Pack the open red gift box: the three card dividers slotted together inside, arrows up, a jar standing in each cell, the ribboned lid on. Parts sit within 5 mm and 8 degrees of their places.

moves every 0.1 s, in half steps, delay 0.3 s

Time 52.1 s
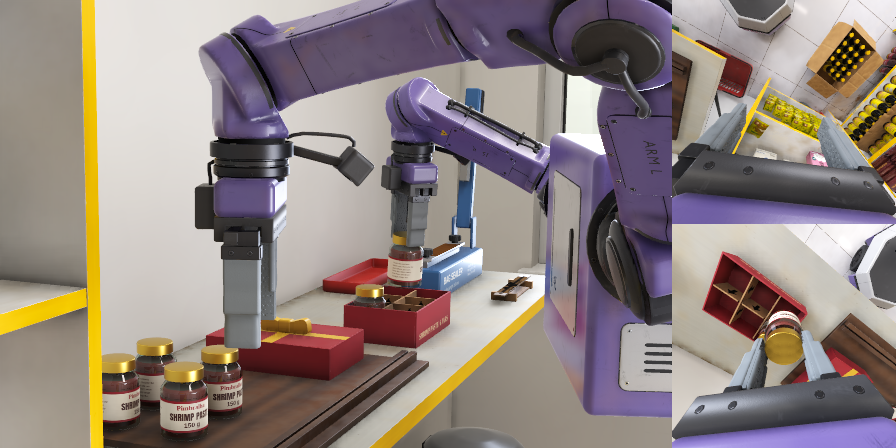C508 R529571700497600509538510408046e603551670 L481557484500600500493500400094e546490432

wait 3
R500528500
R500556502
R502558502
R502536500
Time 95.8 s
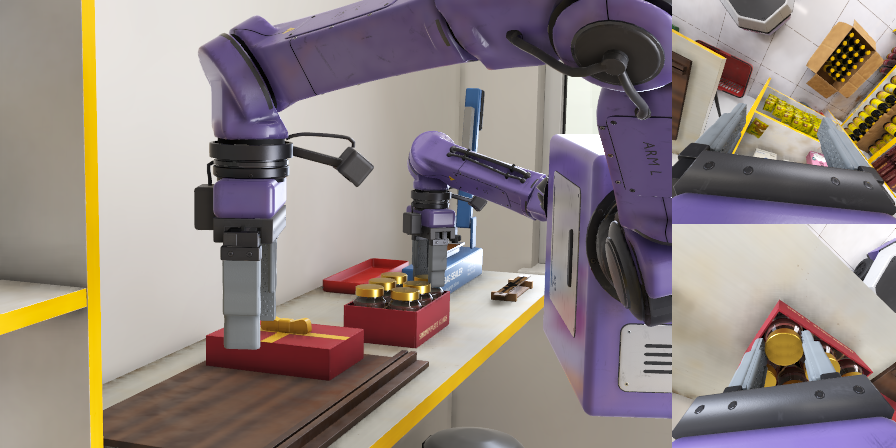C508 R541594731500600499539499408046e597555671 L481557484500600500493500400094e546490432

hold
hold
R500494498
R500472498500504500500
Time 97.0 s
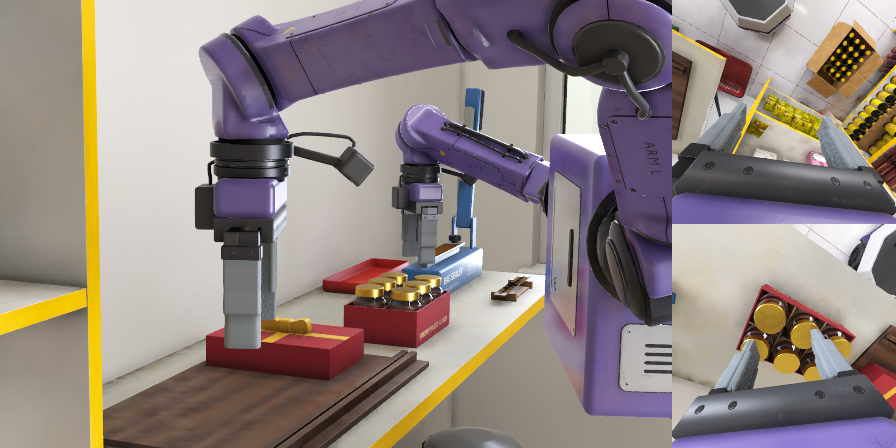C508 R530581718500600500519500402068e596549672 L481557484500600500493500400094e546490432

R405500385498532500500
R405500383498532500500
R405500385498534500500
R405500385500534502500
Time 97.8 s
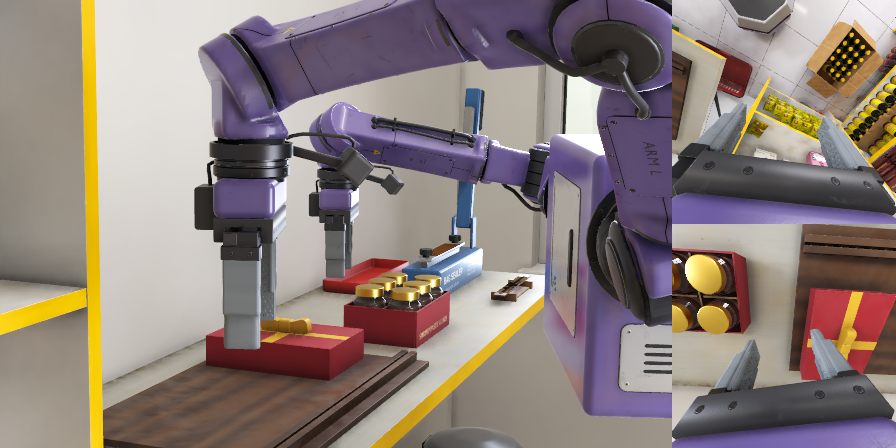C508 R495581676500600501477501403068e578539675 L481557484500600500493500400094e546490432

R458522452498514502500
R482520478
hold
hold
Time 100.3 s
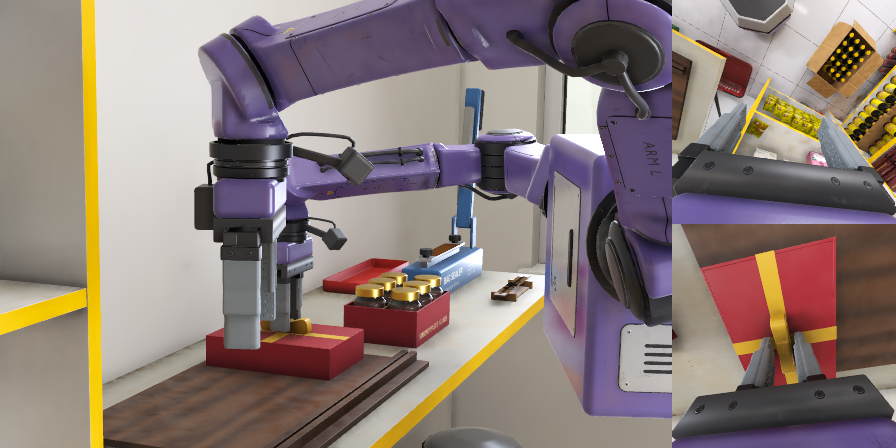C508 R481598660500600500462500408027e564536674 L481557484500600500493500400094e546490432

hold
R500484500500498500494
R500460500500494500500
R498424500502482500500
R498390500502462500500
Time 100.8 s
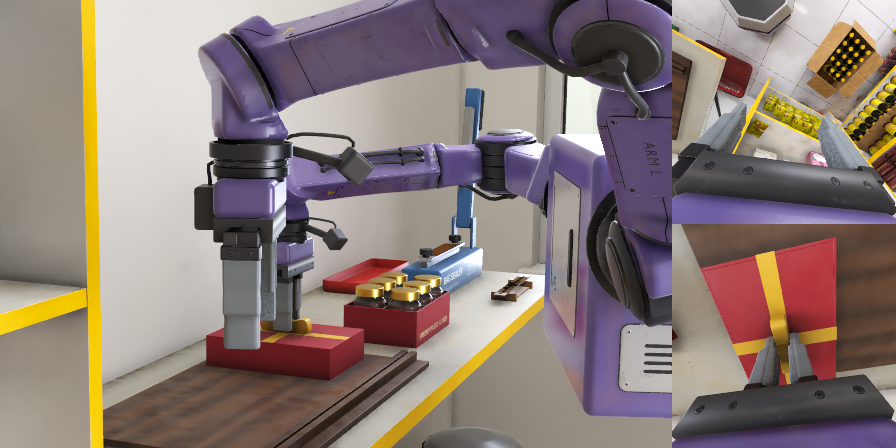C508 R482597660500600500462500407017e564536674 L481557484500600500493500400094e546490432

R508380511502442500500
R525392530504432499500
R550426559504430497500
R571462588504430497500
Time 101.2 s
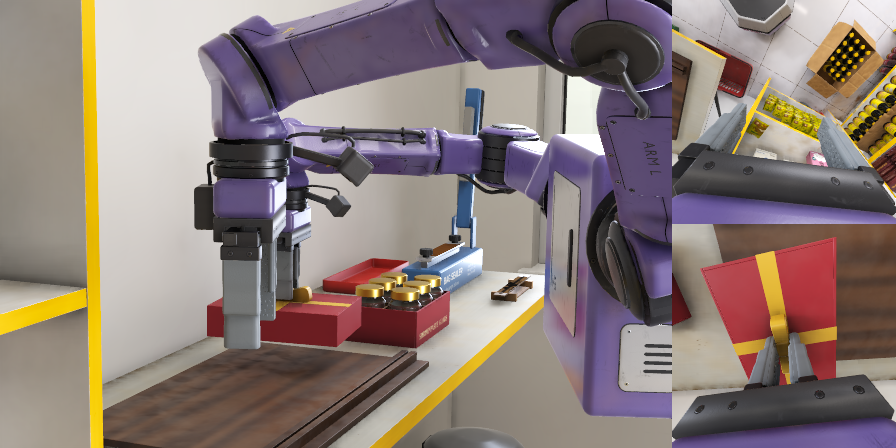C508 R482580661499600501482501402017e565533673 L481557484500600500493500400094e546490432

R586490606502430498500
R593502615504430499500
R595502615504430499500
R595500615504432497500
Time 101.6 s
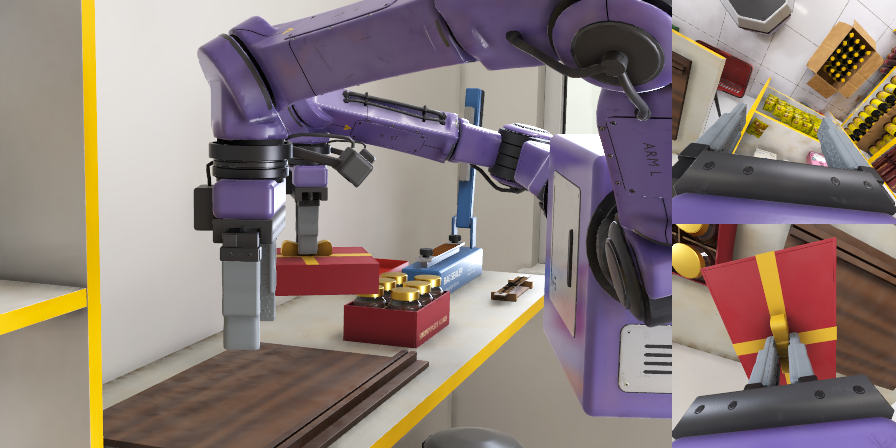C508 R493570675499600503527503404017e575536675 L481557484500600500493500400094e546490432

R595500613504432497500
R593502615504430497500
R590504611504432499500
R586508606504434499500
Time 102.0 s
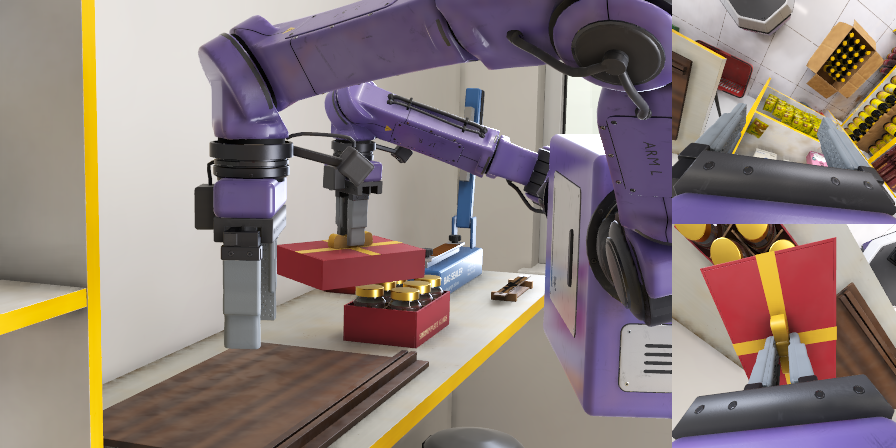C508 R510570696498600504565504424017e587544674 L481557484500600500493500400094e546490432

R570516582504448499500
R545530554504468499500
R520532525
R506520509502496500500
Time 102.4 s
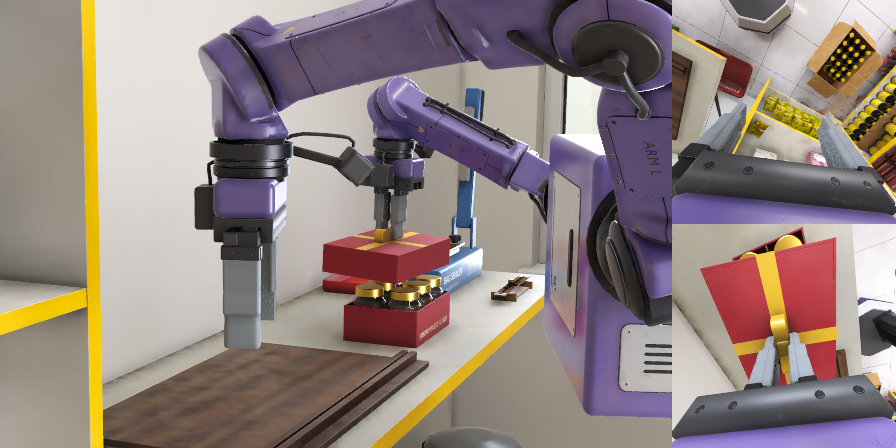C508 R527572716496600505591505459017e593551673 L482557484500600500493500400094e546490432

hold
R502500500
hold
hold
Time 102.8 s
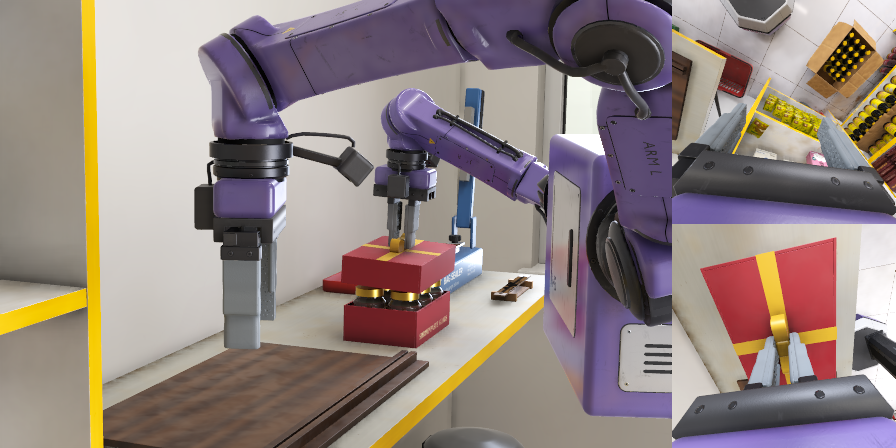C508 R528575718496600506593506463017e594553672 L481557484500600500493500400094e546490432

R500524500500500498500
R498544500
R500548498
R500536500
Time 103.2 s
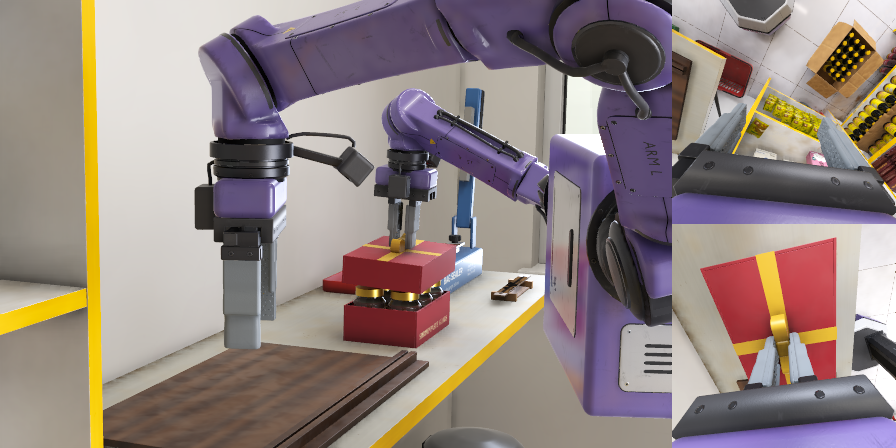C508 R528576718497600506593505463017e594554672 L481557484500600500493500400094e546490432

R498520502
R497510507
R497508505498500500500
R498512502498500498500
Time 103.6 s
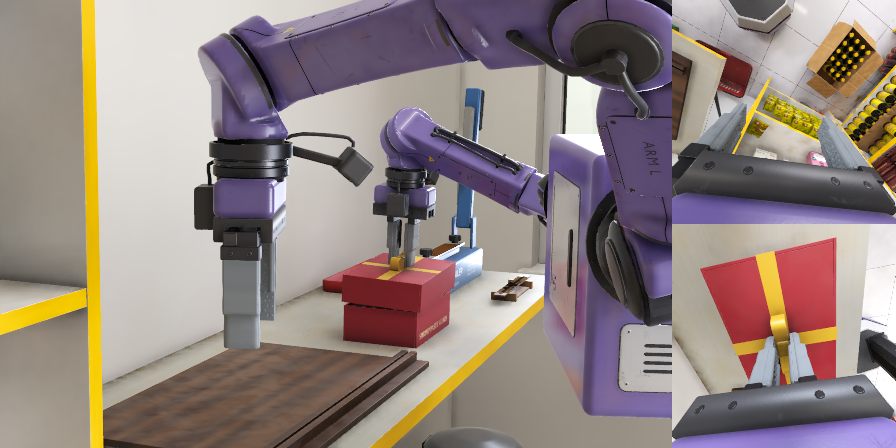C508 R528584718497600505593505462017e595557671 L481557484500600500493500400094e546490432

R500516502493500495500
R500518502493500495500
R500518500493500495500
R500514500
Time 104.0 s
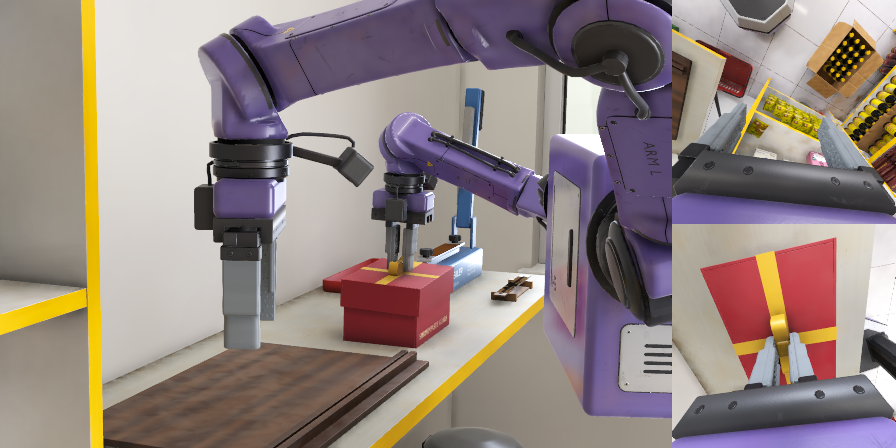C508 R528586719499600503593502462017e594556671 L481557484500600500493500400094e546490432

hold
R500502500
hold
hold
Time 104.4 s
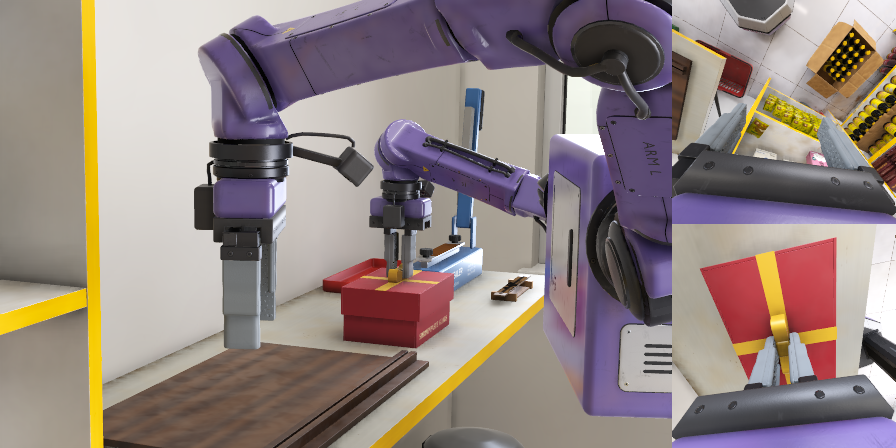C508 R528589719500600501593500462017e593555672 L481557484500600500493500400094e546490432

R500502500498500500533
hold
hold
hold
R500488500
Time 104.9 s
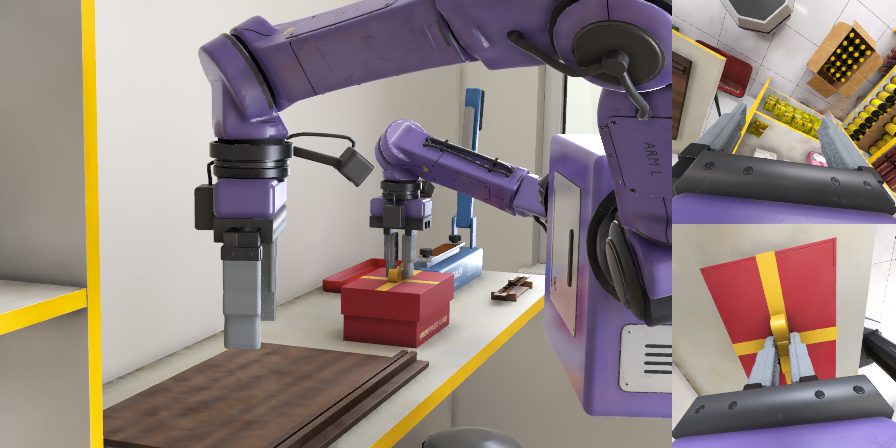C508 R528589719500600500593500462049e593555672 L481557484500600500493500400094e546490432

R500468500
R504440497
R513412494
R530404487
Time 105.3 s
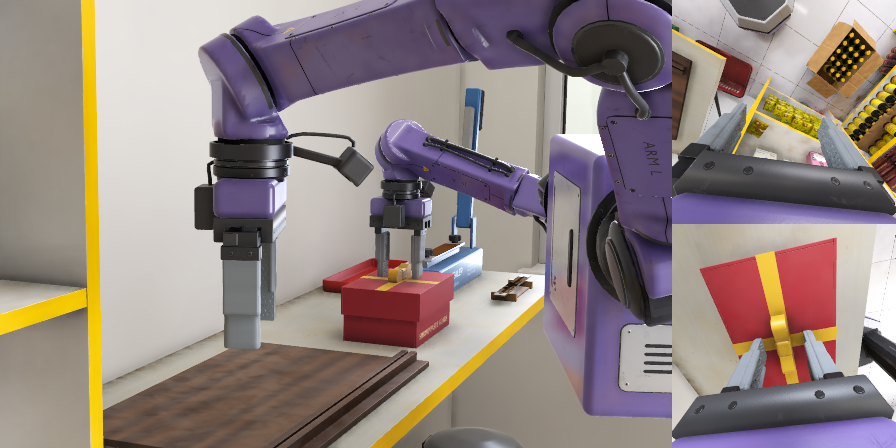C508 R528587719500600500593500462050e593554672 L481557484500600500493500400094e546490432

R550410480e536466496
R555430477e547464493
R548450480500500498500e545466491
R530470487e529474493
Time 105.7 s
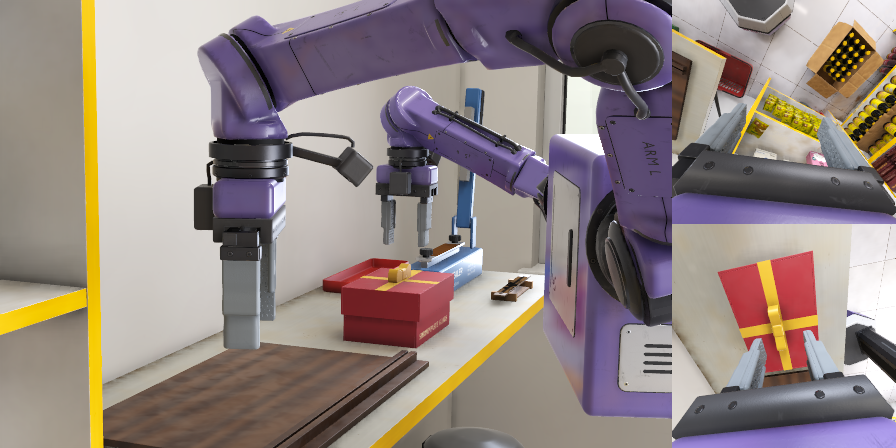C508 R534569717500600500593500462050e595549673 L481557484500600500493500400094e546490432

hold
hold
hold
R502500500
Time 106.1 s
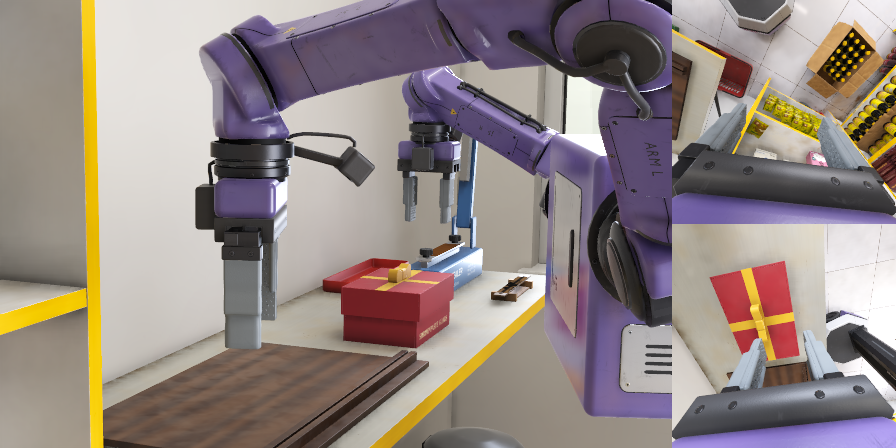C508 R539564714500600500593500462050e601544671 L481557484500600500493500400094e546490432

hold
hold
hold
hold
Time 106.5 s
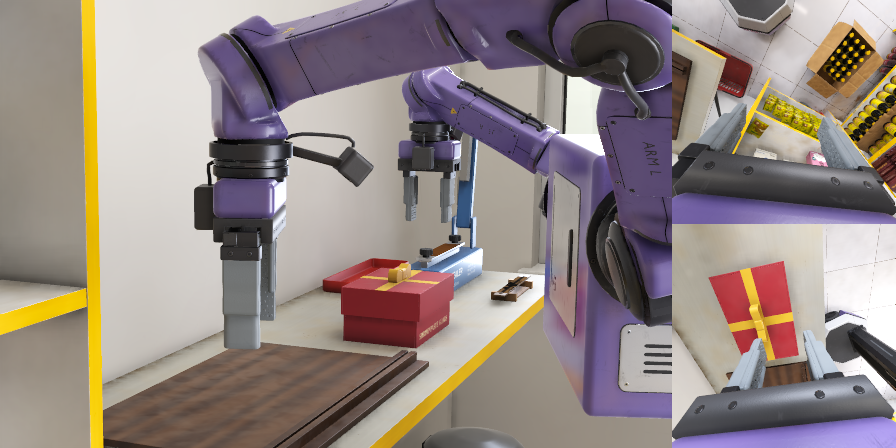C508 R539564715500600500593499462050e601544671 L481557484500600500493500400094e546490432

hold
hold
hold
hold
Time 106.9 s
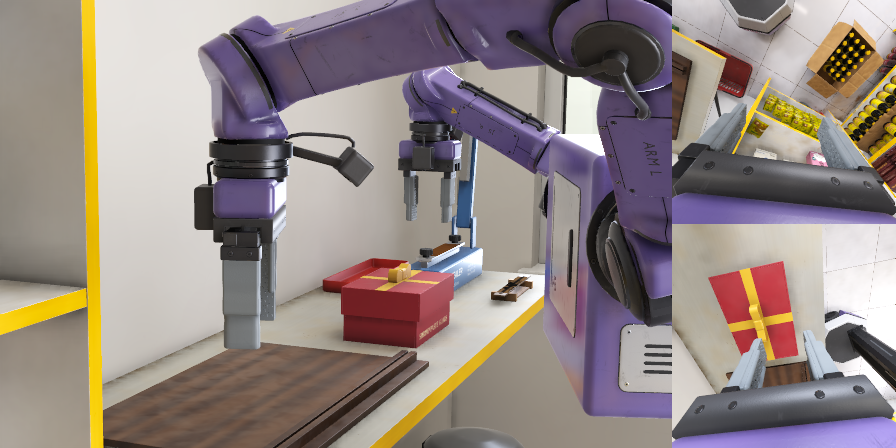C508 R539564715501600500593499462050e601544671 L481557484500600500493500400094e546490432

hold
hold
hold
hold
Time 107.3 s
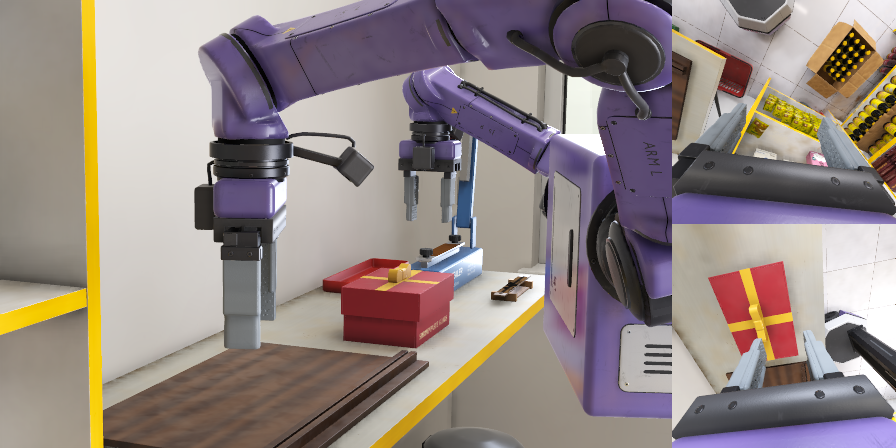C508 R539564715501600500593499462050e601544671 L481557484500600500493500400094e546490432

done
